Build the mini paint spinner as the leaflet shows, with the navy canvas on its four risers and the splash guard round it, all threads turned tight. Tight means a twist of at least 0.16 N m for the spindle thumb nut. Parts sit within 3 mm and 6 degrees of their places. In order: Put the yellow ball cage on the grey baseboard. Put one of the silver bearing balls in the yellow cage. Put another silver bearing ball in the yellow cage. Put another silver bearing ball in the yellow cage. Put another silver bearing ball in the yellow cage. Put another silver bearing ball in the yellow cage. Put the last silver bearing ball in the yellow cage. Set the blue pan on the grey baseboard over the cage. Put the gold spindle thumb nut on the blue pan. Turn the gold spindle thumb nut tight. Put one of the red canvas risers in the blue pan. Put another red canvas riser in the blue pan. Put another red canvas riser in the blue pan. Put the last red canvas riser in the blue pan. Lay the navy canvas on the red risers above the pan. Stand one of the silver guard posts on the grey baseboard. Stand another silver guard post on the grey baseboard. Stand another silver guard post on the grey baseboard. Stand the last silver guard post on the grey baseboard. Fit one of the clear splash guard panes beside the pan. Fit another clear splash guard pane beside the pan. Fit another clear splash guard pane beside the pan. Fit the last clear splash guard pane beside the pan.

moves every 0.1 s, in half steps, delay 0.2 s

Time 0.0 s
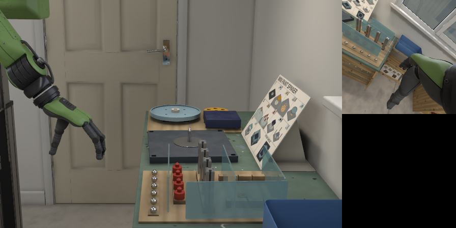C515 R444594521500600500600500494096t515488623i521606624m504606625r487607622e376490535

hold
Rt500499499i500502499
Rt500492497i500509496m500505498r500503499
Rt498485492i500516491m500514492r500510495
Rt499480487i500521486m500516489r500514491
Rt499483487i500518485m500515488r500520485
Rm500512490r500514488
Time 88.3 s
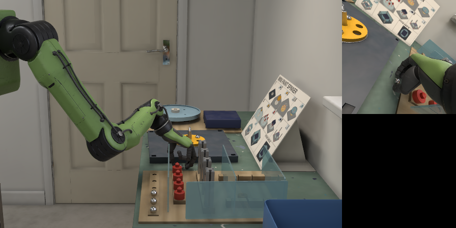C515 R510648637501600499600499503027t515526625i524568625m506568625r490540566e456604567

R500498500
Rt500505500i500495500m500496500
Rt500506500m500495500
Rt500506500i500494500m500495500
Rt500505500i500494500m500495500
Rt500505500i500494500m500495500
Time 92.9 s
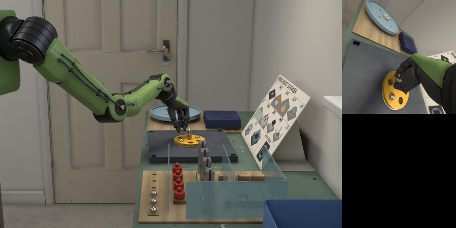C515 R510633696520597487553500585013t515533624i524561626m506561626r489542557e451593618

R497514500
R496528501500498500500
R496532501
R499524501501498499500
R500514500
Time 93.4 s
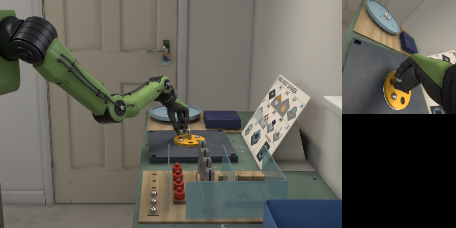C515 R509636696520597487553500585013t515533624i524561626m506561626r489542557e451594618

R499504499500500500500
hold
hold
Rt500505499i500497499
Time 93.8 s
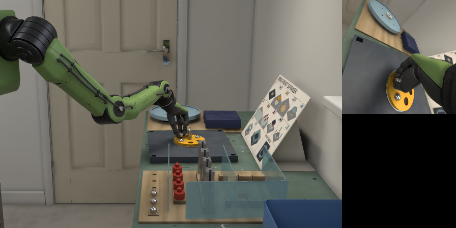C515 R509638696521597488552499586013t515533624i524561626m506561626r489542557e450594618

Rt500502500i500499500m500499500
Rt500499500i500501500m500501500
Rt500498500i500503500m500503500
Rt500497500i500504500m500504500
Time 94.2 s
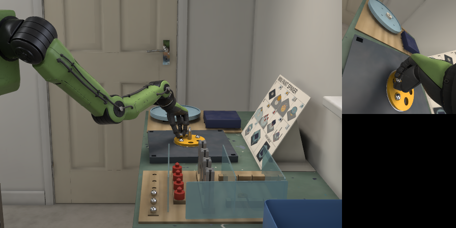C515 R509638696521597488552499585015t515531625i524561626m506561626r489542557e450594618

R500504500t500496500i500506501m500505500
Rt500496500i500508501m500505500r500499504
Ri500509501r500499505
Ri500508500r501499506
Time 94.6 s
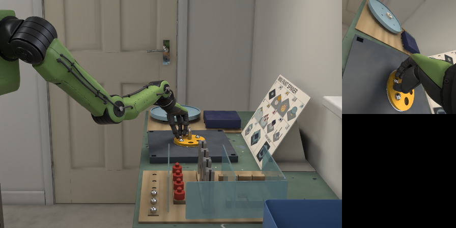C515 R509638696521597488552499586022t515528625i523562625m506566626r489542558e450594618

Ri501507500r501499505
hold
Rm500499500r500500502
hold
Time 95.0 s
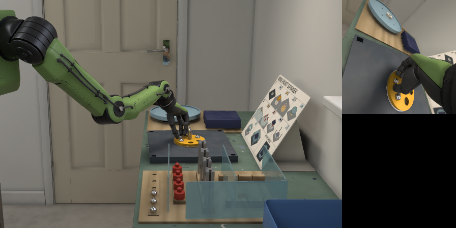C515 R509639696521597488552499586028t515526625i523569625m506568626r490540565e450594618

Ri501502501
Ri501501501
R501500499
R501488499i500500501
R500468500499502501500
R501442501500504500500i500498500
R500422500
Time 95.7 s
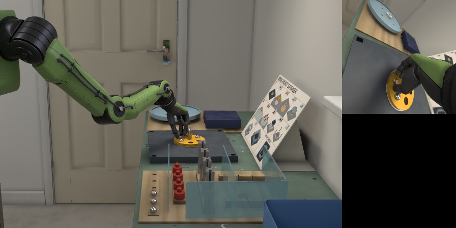C515 R509638696521597488552500585028t515526625i524570626m506568626r490540566e450594618

R500412500500504500500i500498500
R500408500i499499500
R500416500499502501500
R500424500500502500500
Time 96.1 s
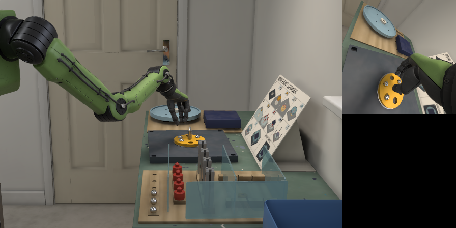C515 R509625696521597488554499584027t515526625i524569626m506568626r490540566e452592619

R501442499500502500500
R501462499
R500480500
hold
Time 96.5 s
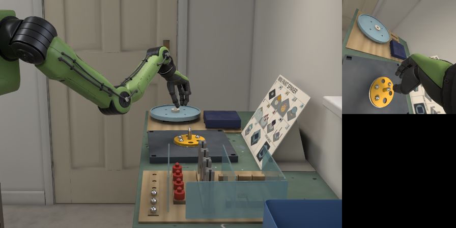C515 R509606696520597487556499583027t515526625i523568626m506568626r490540566e455587622

hold
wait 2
B500500501
B500500508
B500500523
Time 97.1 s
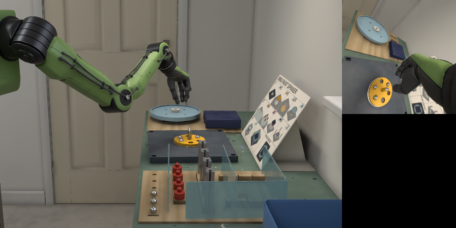C515 R509604696520597487556500583027t515526625i523568626m506568626r490540566e455586623

R497500503 B500500539
B500500553
R497500503 B500500563
B500500569
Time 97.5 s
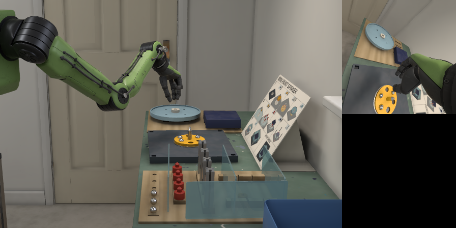C515 R499604708521597489549500587027t515526625i523568626m506568626r490540566e452586629

B500500570
B500500568
B500500560
B500500550
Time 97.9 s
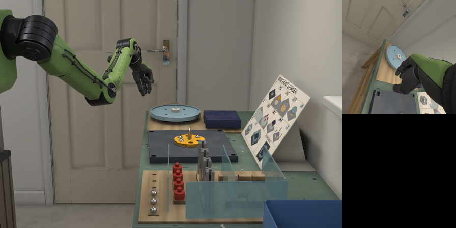C515 R469604733523597493530500595027t515526625i523568626m506568626r490540566e440586646

B500500536
B500500521
R501500499 B502500507
R504500499 B507500500
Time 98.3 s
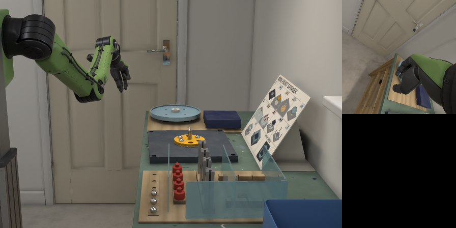C515 R446604747524597496516500599027t515526625i523568626m506568626r490540566e428586657

R501500501 B515500498
R498502504 B525500499
B534500500
B541500500
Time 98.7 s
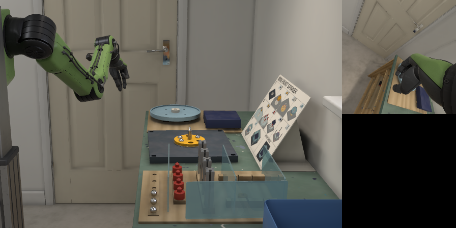C515 R446603751524597497516499599027t515526625i523568626m506568626r490540566e427586661

B547500500
B554500500
B559500500
B564500501
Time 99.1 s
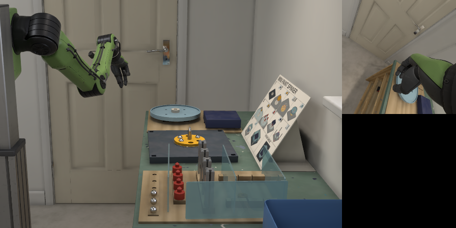C515 R445604770524597497516499599027t515526625i523568626m506568626r490540566e427586678

B567500501
B569500501
B570500500
B570500500
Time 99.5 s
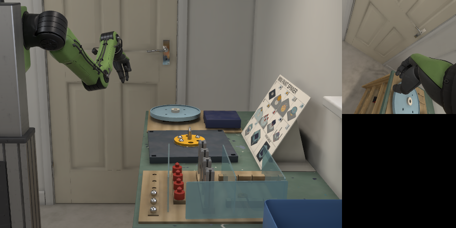C515 R444604798524597496516500599027t515526625i523568626m506568626r490540566e426586705

B569500500
B567500501
B564500501
B559500500
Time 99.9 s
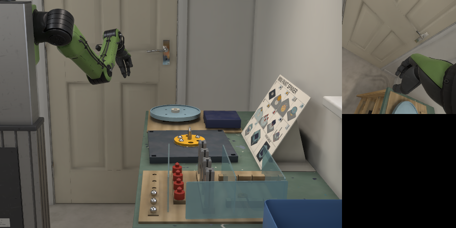C515 R444604825524597496516500599027t515526625i523568626m506568626r490540566e425586736

B553500500
B547500500
B540500500
B532500500
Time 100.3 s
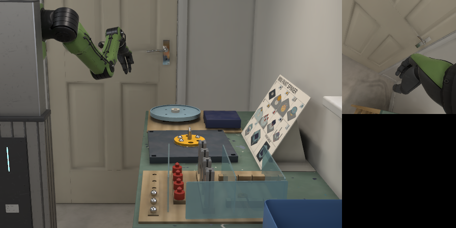C515 R443604854524597496516500599027t515526625i523568626m506568626r490540566e424586762

B524500501
B516500501
hold
B501500496
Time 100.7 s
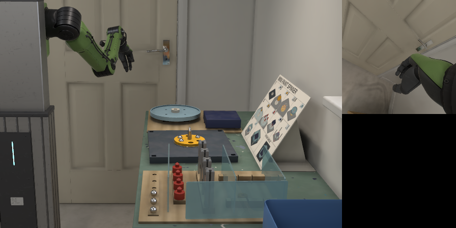C515 R442604866524597496516500599027t515526625i523568626m506568626r490540566e424586776

B499500490
B500500482
B500500475
R501502501 B500500468
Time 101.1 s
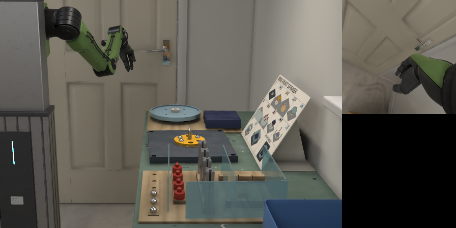C515 R445604865524597496517500598027t515526625i523568626m506568626r490540566e425586777

R501500499 B500500462
B500500455
B500500449
R501500499 B500500443
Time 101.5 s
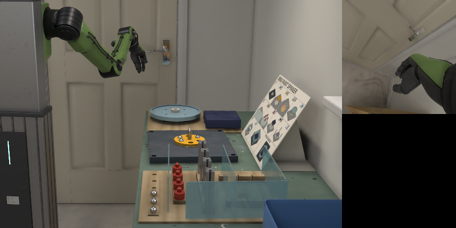C515 R459604858523597494526500597027t515526625i523568626m506568626r490540566e432586771

B500500438
B500500434
R499500499500500500500 B500500429
B500500425
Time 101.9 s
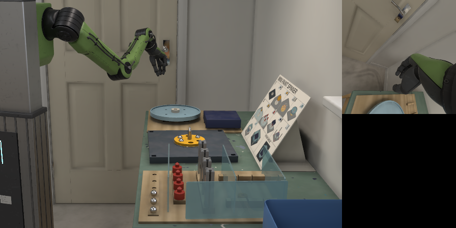C515 R489604835522597490544500590027t515526625i523568626m506568626r490540566e444586757

R500500500 B500500422
R501498499 B500500420
B500500418
B500500416
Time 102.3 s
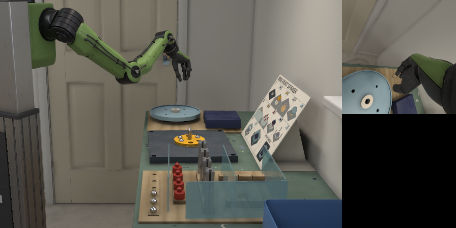C515 R517604801519597485563500577027t515526625i523568626m506568626r490540566e455586737

B500500415
B500500416
B500500416
B500500417
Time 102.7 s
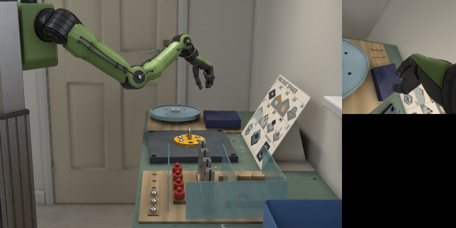C515 R536604764515597481579500562027t515526625i523568626m506568626r490540566e462586711

B500500419
B500500423
B500500426
B500500429
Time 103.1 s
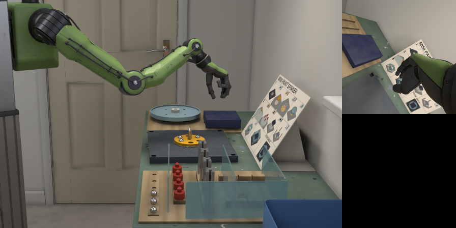C515 R548604712509597478593500537027t515526625i523568626m506568626r490540566e463586685

B500500433
R500500500 B500500439
B500500445
B500500450
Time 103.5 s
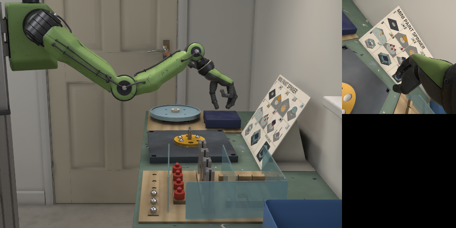C515 R547604672504597476598500517027t515526625i523568626m506568626r490540566e458586662

R499500501 B500500456
R499500501 B500500463
B500500470
B500500476
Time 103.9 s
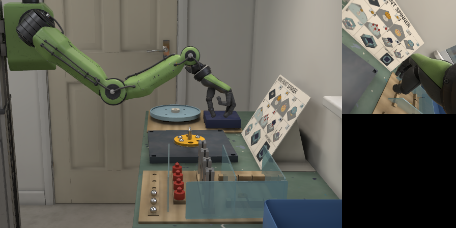C515 R542604645501597476600500503027t515526625i523568626m506568626r490540566e452586647

R501500501 B500500483
R501500504 B500500491
R500498503
R500498500500500500500
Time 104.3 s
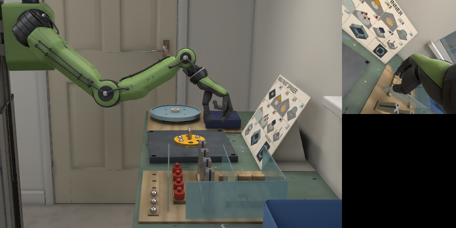C515 R538604633499597476600500496027t515526625i523568626m506568626r490540566e448586641

hold
R500500500
hold
hold
R489500488501508501500
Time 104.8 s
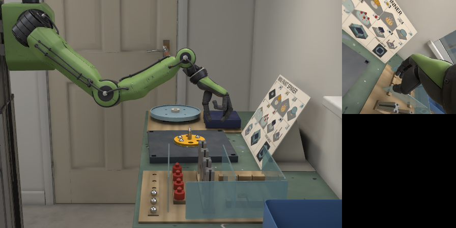C515 R538604633499597476600500496027t515526625i523568626m506568626r490540566e448586640

R479500473503516500500
R467500460504524499500
R459502451507530499500
R453506448507534499500
